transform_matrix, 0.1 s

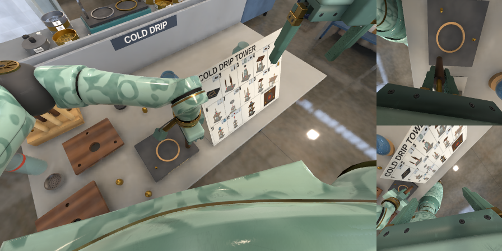R 350 -306 1100, 0 0 -100, -18 -98 0, 110. L 342 -61 843, 0 -1 -100, 98 21 0, 21. Base. Camera 152 -15 1294, 45 -11 -89, -24 -97 0
right matrix: 0.984 -0.178 0.003 0.350 -0.178 -0.984 0.002 -0.306 0.002 -0.002 -1.000 1.100; gripper: 0.110
left matrix: -0.206 0.979 -0.003 0.342 0.979 0.206 -0.007 -0.061 -0.007 -0.004 -1.000 0.843; gripper: 0.021
base: 0.000 0.000 0.000

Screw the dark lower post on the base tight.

right matrix: 0.984 -0.178 0.002 0.350 -0.178 -0.984 0.002 -0.306 0.002 -0.002 -1.000 1.100
left matrix: 0.311 0.950 0.001 0.342 0.950 -0.311 -0.009 -0.061 -0.008 0.004 -1.000 0.843; gripper: 0.012
